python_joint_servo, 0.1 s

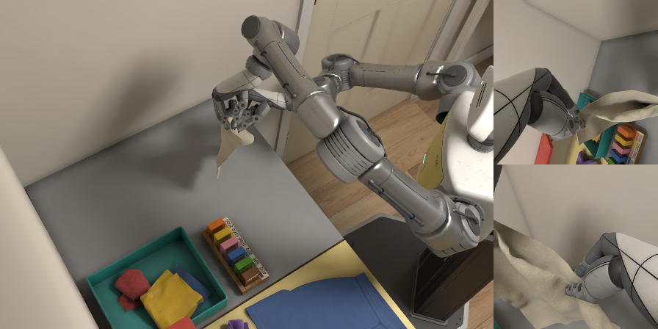R joints 55 27 -47 125 8 -90 113, 648 29 225, 45 64 -62, 89 -42 21, 0, tips 17 41 135, 18 57 136, 7 49 68, -11 47 60. L joints 132 39 -109 72 -86 97 -121, 643 122 354, -18 45 -88, -93 -38 0, 0, tips 18 -45 133, 18 -59 134, 7 -49 67, -11 -46 60. Torso joints 577. Base. Camera 452 919 1504, 9 -52 -85, -96 -26 6
right.servo_j([0.966, 0.474, -0.829, 2.175, 0.134, -1.565, 1.979])
right.gripper.move(0.000)
right.move_thumb(0.017, 0.041, 0.135)
right.move_index(0.018, 0.057, 0.136)
right.move_middle(0.007, 0.049, 0.068)
right.move_ring(-0.011, 0.047, 0.060)
left.servo_j([2.299, 0.672, -1.903, 1.254, -1.507, 1.698, -2.119])
left.gripper.move(0.000)
left.move_thumb(0.018, -0.045, 0.133)
left.move_index(0.018, -0.059, 0.134)
left.move_middle(0.007, -0.049, 0.067)
left.move_ring(-0.011, -0.046, 0.060)
torso.move(0.577)
base.move(0.000, 0.000, 0.000)

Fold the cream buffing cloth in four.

right.servo_j([1.004, 0.534, -0.802, 2.189, 0.269, -1.556, 1.884])
right.move_thumb(0.019, 0.062, 0.127)
right.move_index(0.022, 0.036, 0.127)
right.move_middle(0.007, 0.048, 0.068)
right.move_ring(-0.011, 0.046, 0.061)
left.servo_j([2.294, 0.719, -1.879, 1.317, -1.502, 1.650, -2.101])
left.move_thumb(0.019, -0.058, 0.128)
left.move_index(0.020, -0.044, 0.129)
